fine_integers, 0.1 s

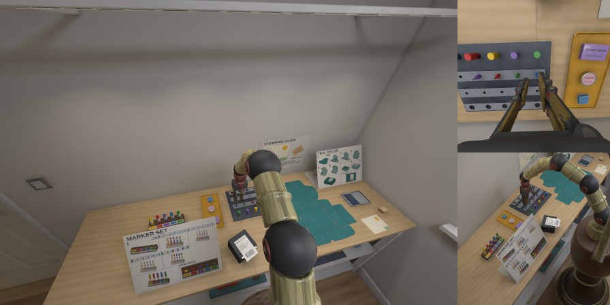R 687 -147 100, 1 1 -100, 11 99 1, 23. Base. Camera 63 159 1016, 75 -28 -60, -35 -94 0
68684,-14680,9980,1709,31315,204,2312,0,0,0

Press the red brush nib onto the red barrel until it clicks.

68039,-19943,9206,1783,31285,71,2313,1,3,0
